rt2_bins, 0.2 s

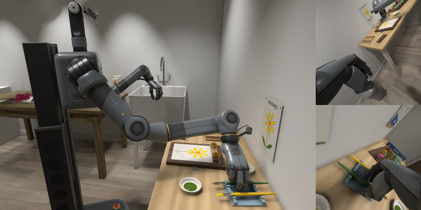R 586 -498 31, 0 1 -100, -24 -97 -1, 28, tips 17 24 124, 26 69 124, 6 69 125, -13 40 66. L 491 362 140, 0 -1 -100, -64 77 -1, 14, tips 16 -31 124, 25 -62 125, 6 -62 125, -14 -62 121. Base. Camera 176 -990 487, 23 93 -28, 97 -24 -2

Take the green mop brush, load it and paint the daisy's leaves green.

0 128 128 128 128 128 128 209 128 134 127 128 125 128 128 123 127 128 128 128 128 128 128 128 128 128 218 128 128 128 128 128 128 128 128 128 128 128 128 128 128 128
